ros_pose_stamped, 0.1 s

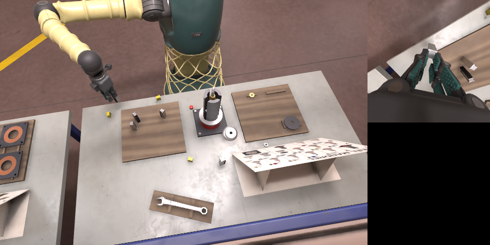R 554 -475 122, 0 -1 -100, 70 71 -1, 13. Base. Camera 1199 -154 993, -46 1 -89, 13 99 -6
pose: {position: {x: 0.5535, y: -0.4751, z: 0.1219}, orientation: {x: 0.380, y: 0.925, z: -0.005, w: 0.002}}
gripper: {position: 0.0134}
base: {forward: 0.0000, left: 0.0000, turn_left: 0.000}

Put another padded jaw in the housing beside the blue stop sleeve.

pose: {position: {x: 0.5710, y: -0.4262, z: 0.1543}, orientation: {x: 0.327, y: 0.945, z: -0.004, w: 0.002}}
gripper: {position: 0.0077}
base: {forward: -0.0002, left: 0.0000, turn_left: 0.000}
